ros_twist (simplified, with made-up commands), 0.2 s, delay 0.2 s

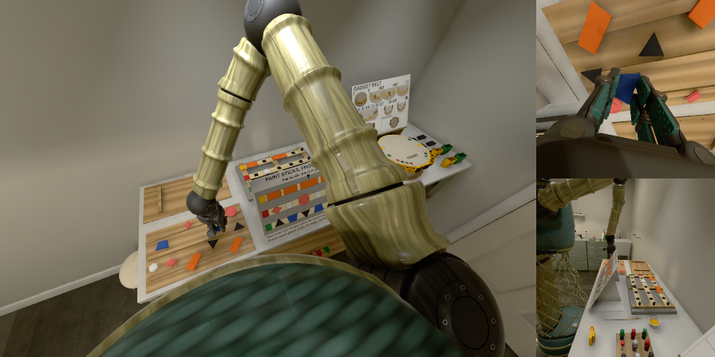R 536 -24 95, 14 -9 -99, 55 83 0, 26. Base. Head -27 50. Camera 120 -36 818, 58 -29 -76, -45 -89 0

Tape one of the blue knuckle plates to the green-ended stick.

twist: {linear: {x: 0.176, y: -0.194, z: 0.000}, angular: {x: 0.13, y: 0.12, z: -1.03}}
gripper: {position: 0.025}
cmd_vel: {linear: {x: 0.000, y: 0.000}, angular: {z: 0.00}}
head: {pan: 0.00, tilt: 0.00}
